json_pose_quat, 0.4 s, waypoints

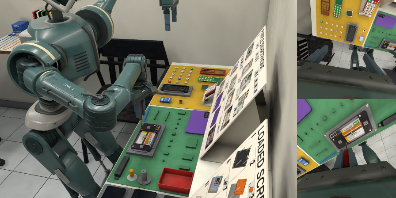R 331 -47 94, -1 0 -100, -32 -95 0, 14. L 365 337 321, 0 0 -100, 0 -100 0, 110. Base. Camera 698 -992 759, -28 81 -51, 95 29 -7
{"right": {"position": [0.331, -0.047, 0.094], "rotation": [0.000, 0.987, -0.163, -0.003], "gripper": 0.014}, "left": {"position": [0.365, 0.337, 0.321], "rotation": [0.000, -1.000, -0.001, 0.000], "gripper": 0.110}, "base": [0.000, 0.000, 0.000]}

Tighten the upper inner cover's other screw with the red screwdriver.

{"right": {"position": [0.331, -0.047, 0.093], "rotation": [0.000, 0.819, -0.574, -0.002], "gripper": 0.000}, "left": {"position": [0.365, 0.337, 0.320]}}
